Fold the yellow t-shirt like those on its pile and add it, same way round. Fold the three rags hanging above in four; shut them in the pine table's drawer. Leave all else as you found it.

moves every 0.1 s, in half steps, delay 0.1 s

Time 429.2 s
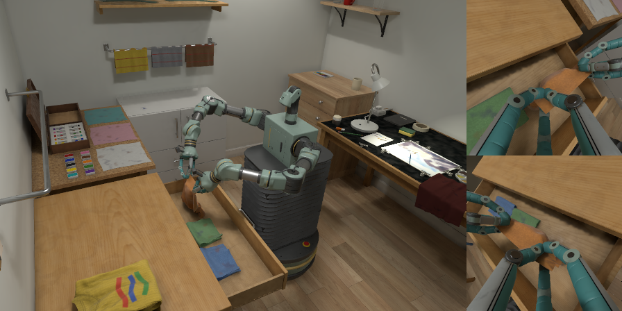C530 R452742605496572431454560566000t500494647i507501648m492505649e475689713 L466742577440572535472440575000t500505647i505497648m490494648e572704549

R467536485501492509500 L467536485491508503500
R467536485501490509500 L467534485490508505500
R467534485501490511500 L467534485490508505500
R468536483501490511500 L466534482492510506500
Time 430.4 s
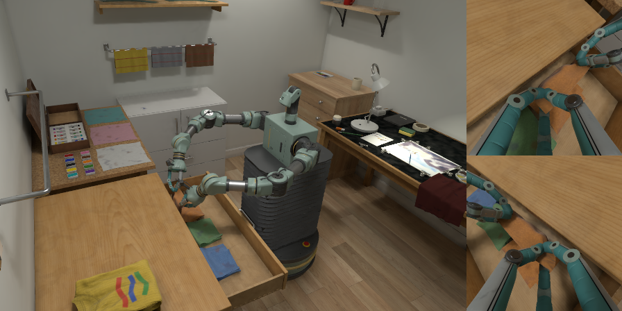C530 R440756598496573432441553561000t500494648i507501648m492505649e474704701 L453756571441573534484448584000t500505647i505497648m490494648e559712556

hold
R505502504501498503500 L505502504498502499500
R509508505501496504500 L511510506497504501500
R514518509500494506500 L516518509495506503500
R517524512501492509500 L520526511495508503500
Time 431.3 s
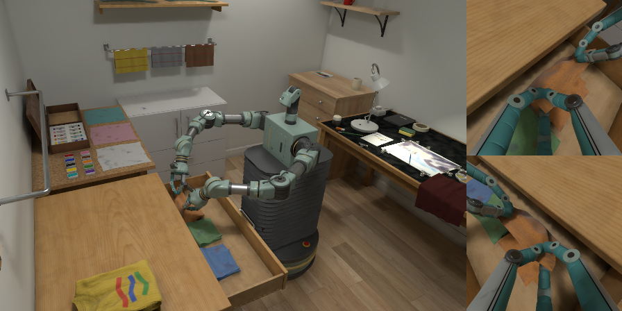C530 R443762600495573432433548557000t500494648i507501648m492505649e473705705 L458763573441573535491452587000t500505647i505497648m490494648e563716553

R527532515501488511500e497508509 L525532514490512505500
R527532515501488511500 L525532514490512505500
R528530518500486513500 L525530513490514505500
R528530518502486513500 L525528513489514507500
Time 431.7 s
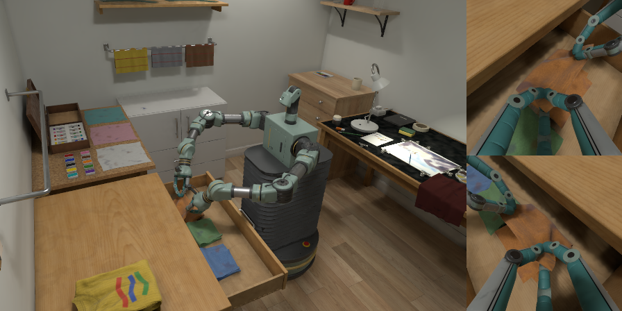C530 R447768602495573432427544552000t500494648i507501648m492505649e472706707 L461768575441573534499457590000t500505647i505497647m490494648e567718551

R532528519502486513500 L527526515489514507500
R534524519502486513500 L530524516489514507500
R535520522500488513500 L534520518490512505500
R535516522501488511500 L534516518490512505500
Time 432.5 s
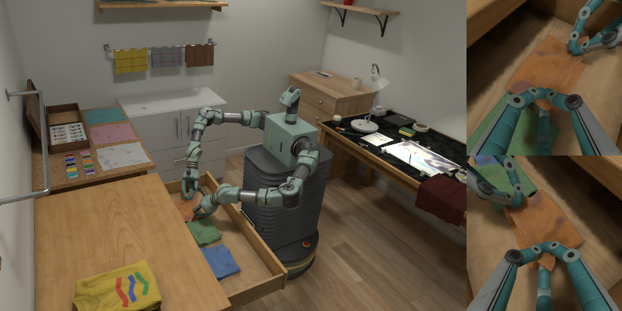C530 R456774607495573432416534543000t500493648i507500648m492505649e472704711 L469774579441573535512465593000t500505647i505497647m490494648e573721548

hold
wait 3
R501494504t500527481 L501494498m534520471
Rt500521486i472487477m530483475 Lt500480486i475514478m528516478
R501492504t500503494i490498491m511493489 L501492498t500497495i493504492m511506491
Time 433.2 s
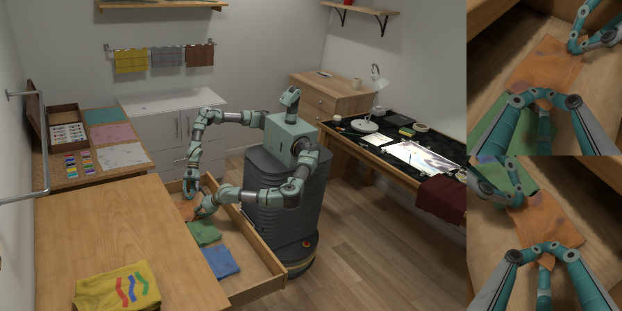C530 R457774607495573432416534542000t500493648i507500648m492505649e472703711 L470774580441573535513466593000t500505647i505497647m490494648e574721548

R501490504t500488500i507508498m494504497 L503490499t500513500i509494499m496497498
Rt500486500i511511500m490506498 L502488501t500514500i513491500m492494499
R503490503t500486501i513512501m489507499 L504488501t500515500i514490501m491493500
R506490502t500494500i508506501m493504500 L504490506t500507500i508495501m494496501
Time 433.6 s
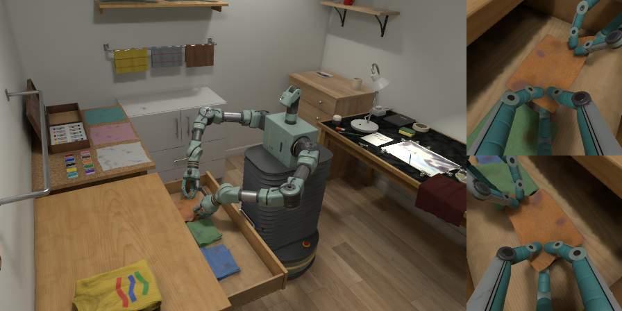C530 R457774607495573432416534543018t500481647i514508646m486508646e472703712 L470774579441573535512466593018t500518647i514492646m485491646e574720548

R507490504t500499500i503501501m498501501 L507492504t500501500i502499501
R510492508 L511494506m500501500
R513496513t500501500i499499500 L513494504m501501500
R516498516 L519496506e508494496
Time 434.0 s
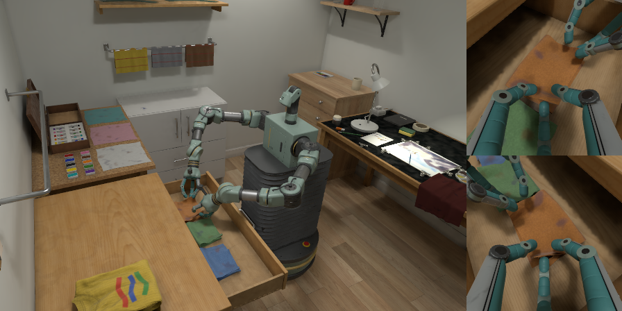C530 R457773608495573432416534543027t500478647i519511647m481511647e472702713 L471773579441573535512466593027t500521647i518489647m481489647e575720547

R521500520 L525498508
R523498520 L528498509
R526498523 L533498509
R525496525 L533496509
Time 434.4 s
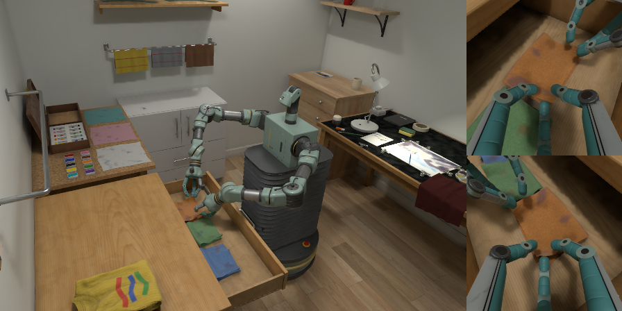C530 R460773610495573432416534543026t500479647i518511647m482510647e472699715 L475773580441573535512466593026t500521647i518489647m482490647e578719546

R523492525 L534492507
R521484526e503476516 L530482504
R517472525e504472518 L528472503
R514456521 L523454499
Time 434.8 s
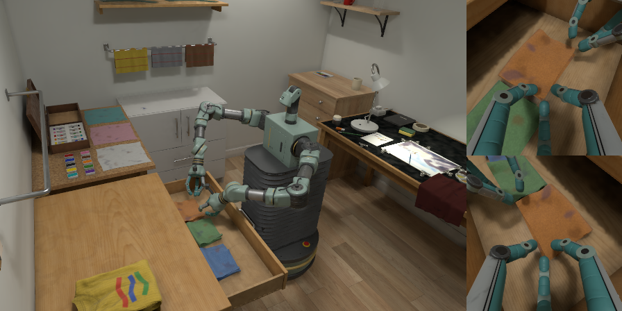C530 R463772614495573432416534543026t500479647i518511647m482510647e472695717 L479772581441573535512466593026t500521647i518489647m482490647e583718544

R510440516 L517440499
R504426512 L509424497
R499416508 L503416497
R494412504 L497412495
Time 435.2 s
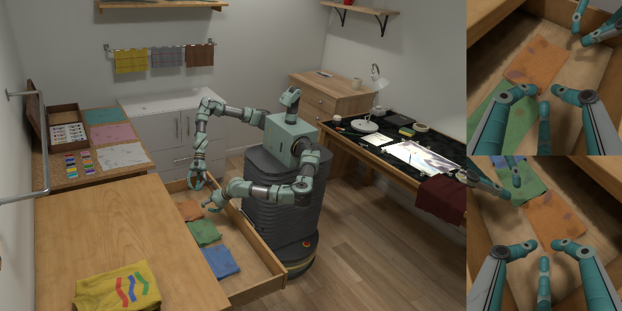C530 R464761616495573432416534543026t500479647i518511647m482510647e473689721 L482761580441573535512466593026t500521647i518489647m482490647e585713543

R494412500 L493412496
R492422497 L491420497
R495436496 L492434499
R496458499 L494458500
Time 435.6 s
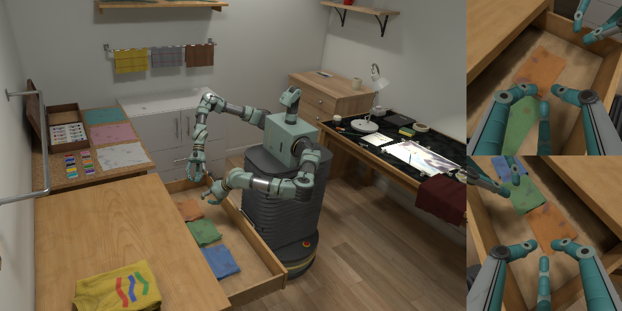C530 R463750616495573432416534543026t500479647i518511647m482510647e475685723 L481750579441573535513466593026t500521647i518489647m482490647e584707544

R498476499 L498476499
hold
hold
hold
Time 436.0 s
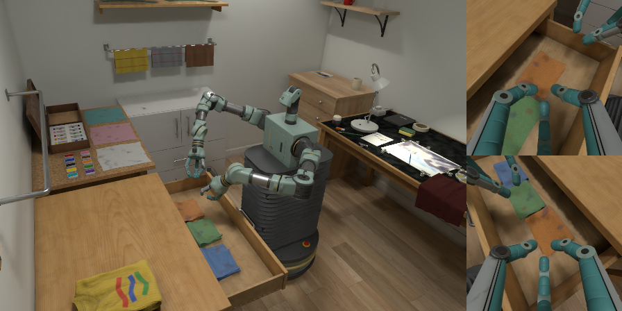C530 R462746616495573432416534543026t500479647i518511647m482510647e475684724 L480746579441573535512466593026t500521647i518489647m482490647e584706544

hold
L514494496500498500500t500495500i495503500m504502500
L528490490500494500500
L549486478498488499500t500495500i495503499m504502500e548486488
L567482469498486499500t500495500i494503499m504502500
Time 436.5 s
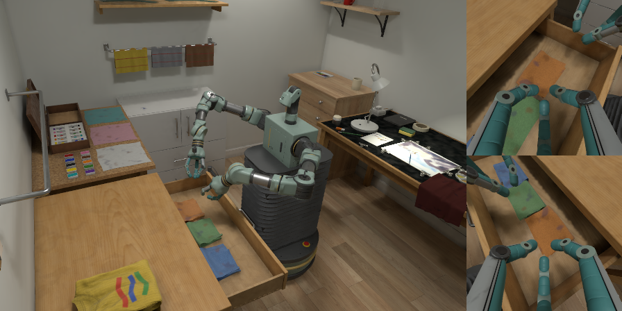C530 R462746616495573432416534543026t500479647i518511647m482510647e475684724 L482746578441573534511466593018t500517647i514492647m485491647e588705543

L579484465498484499500t500495500i495503500m504502500
L584488462501484498500t500495500m504503500
L586492463501484498500t500495500i496503500m505503500
L587494461501484498500t500495500i495503500m505503500
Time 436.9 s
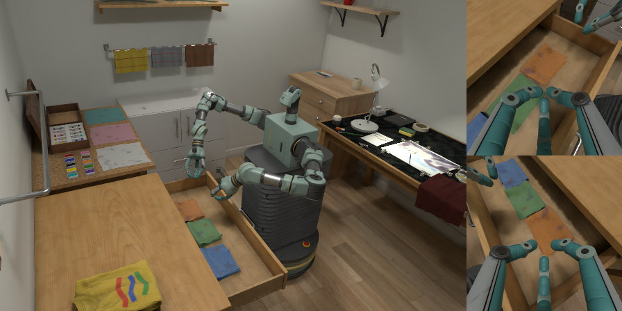C530 R462746616495573432416534543026t500479647i518511647m482510647e475684724 L494744572438574528503466594007t500511647i509495647m489494647e601704541

L586496463498482499500t500495500i495503500m505503500
L588498464500480500500t500496500m505503500
L587500466499480502500t500495498i494504497m506503497
L587504466499480502500t500494497i492504496m507504496
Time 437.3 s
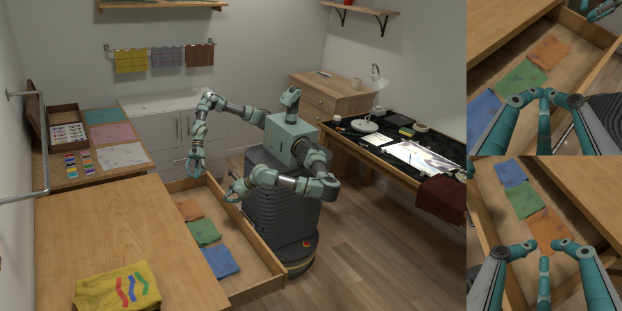C530 R462746616495573432416534543026t500479647i518511647m482510647e475684724 L508743565436574522493466594000t500507648i507496648m493496648e617706540

L587506466499482502500i493504496
L587510467499482502500i493504496
L587512467501482503500
L587516467501480503500
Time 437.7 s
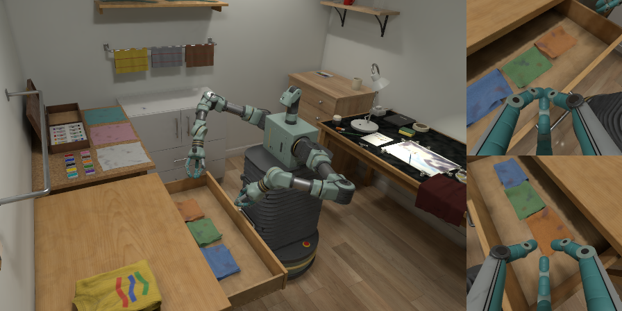C530 R462746616495573432416534543026t500479647i518511647m482510647e475684723 L521745559433573515484466593000t500507647i506496648m493496648e632710542

L585518465501478503500
L583522464501478503500
L577530464501478504500
L571540464501478504500
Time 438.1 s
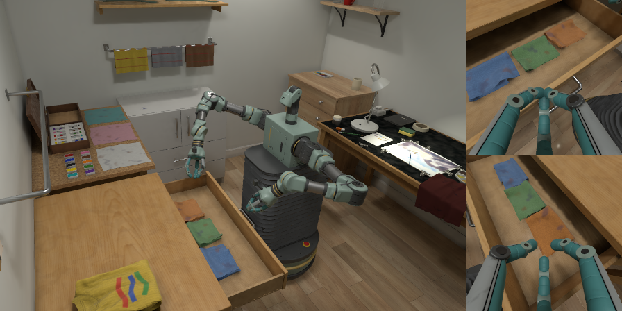C530 R462746616495573432416534543026t500479647i518511647m482510647e475684723 L534748553430571507474465590000t500507647i506496648m493496648e647714547

R501498503 L562554464500478506500
L554564465500480506500
Re499504497 L545572471499480508500t500495497e549520529
L535578476499480508500i494503496
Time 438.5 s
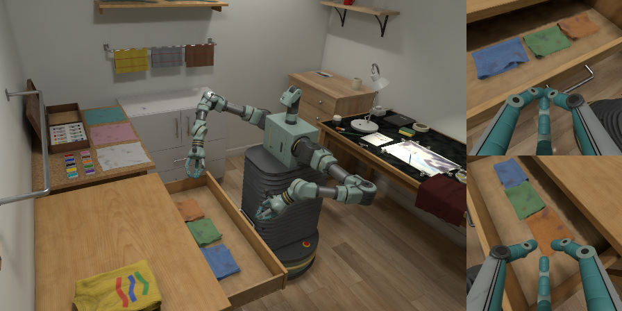C530 R462746616495573432416534543026t500479647i518511647m482510647e475684723 L544757547428569499465464586000t500507647i506496648m493496648e658717552

L523584482499482510500m506503496
L511586487499486508500t500496498m506503497
L501576492498490506500m506503497
L494558494499494504500
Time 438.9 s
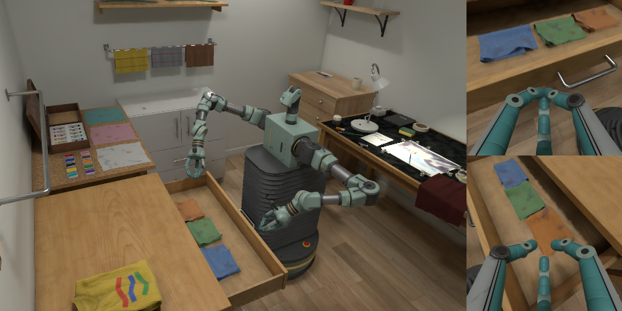C530 R462746616495573432416534543026t500479647i518511647m482510647e475684723 L547770543425565492459462583000t500507647i506496647m493496647e660718554

L494534498
L496516501499498502500
hold
hold
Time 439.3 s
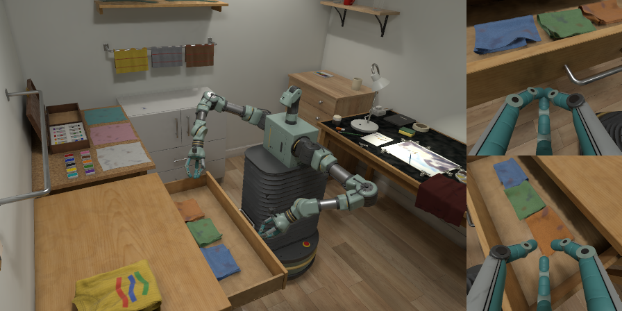C530 R462746616495573432416534543026t500479647i518511647m482510647e475684723 L546777543424564490457462582000t500507647i506496647m493496647e659719553

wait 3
Li494503497
L500496500
L500494500
hold
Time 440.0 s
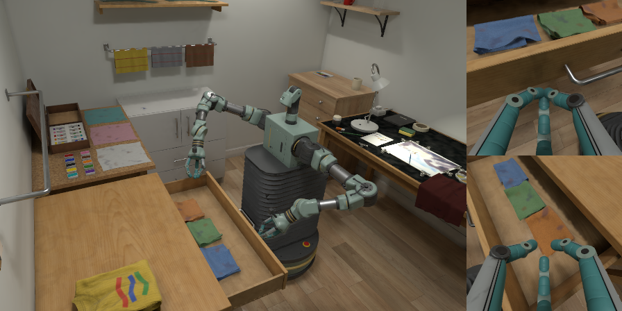C530 R462746616495573432416534543026t500479647i518511647m482510647e475684723 L546777542424564490457462582000t500507647i506496648m493496647e658719552

hold
hold
L496496499
L492496497
L487496496
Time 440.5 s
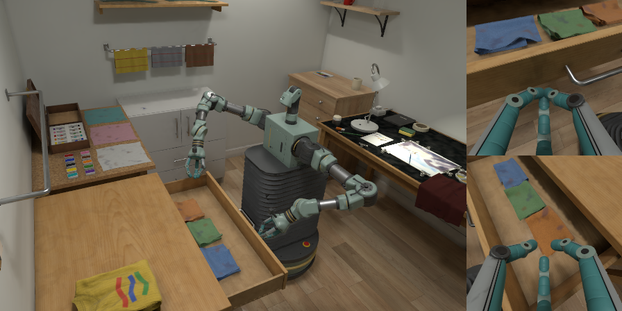C530 R462746616495573432416534543026t500479647i518511647m482510647e475684723 L546776542424564490457462582000t500507647i506496648m493496647e658718552

L484496492
L480496491499500502500
L478496489t500497498
L480498491i494502497
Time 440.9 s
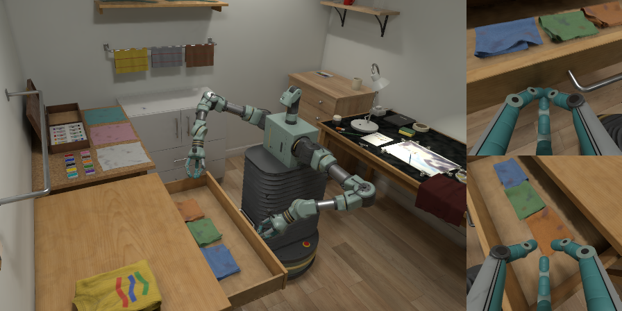C530 R462746616495573432416534543026t500479647i518511647m482510647e475684723 L543776540424564490457462582000t500507647i506496648m493496647e655718551

L480498491499500502500
L480498491499500504500m505503497
L478498491
L471498486499500504500i497502498
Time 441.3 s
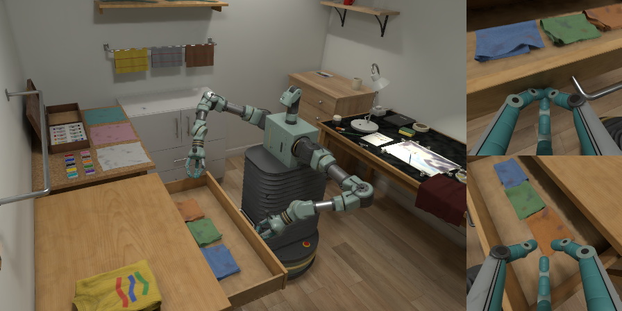C530 R463746616495573432416534542026t500479647i518511647m482510647e475684723 L540776539423563490458461582000t500508647i503496646m491497648e653718549

L461500483498500506500
L454500479500500506500t500487493i487508491m518508489
L451500476499500508500t500478486i477515481m528514478
L451498476t500474482i472518474m533517471
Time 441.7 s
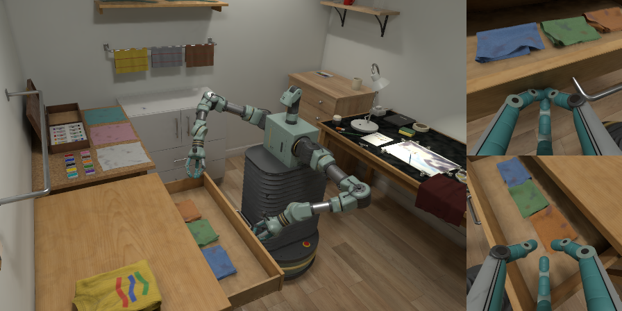C530 R462746616495573432416534543026t500479647i518511647m482510647e475685723 L535777536421561490459460582000t500506646i503496645m492498647e648717547

L449498475497500508500t500475483
L449498475497500508500m532516472
L448498472497500509500
L448498472499500510500
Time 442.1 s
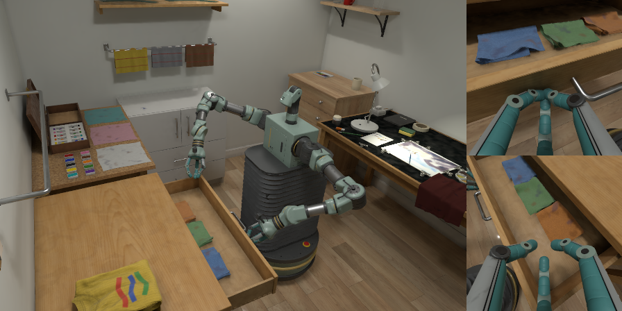C530 R462746616495573432416534543026t500479647i518511647m482510647e475684723 L528777533419557490461459582000t500506646i502496645m493498647e641717544

L448498472499500510500t500474484i472519475
L450498473499500510500
L450498473497500509500
L450500473497498509500t500475483i472519474
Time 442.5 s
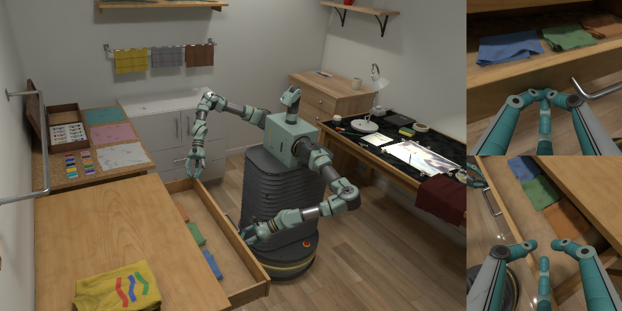C530 R462746616495573432416534543026t500479647i518511647m482510647e475684723 L521777529416553490463457583000t500505646i502496646m493498647e635718542

L450500473499498510500
L450500473499498510500
L450500473499498510500
L449500470498498512500
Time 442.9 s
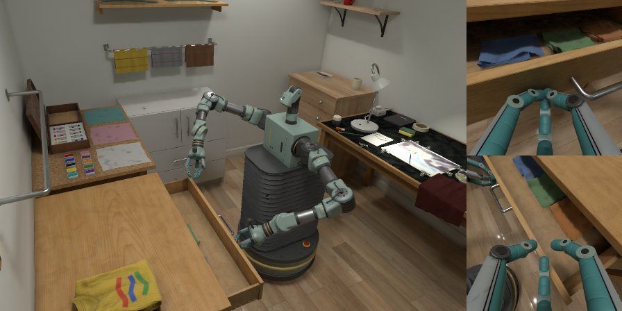C530 R462746616495573432416534543026t500479647i518511647m482510647e475684723 L514777526413548489466456583000t500505646i502496646m493498647e629720541

L449500470498498512500
L451500471498500512500
L451500471498498512500
L451500471498498512500
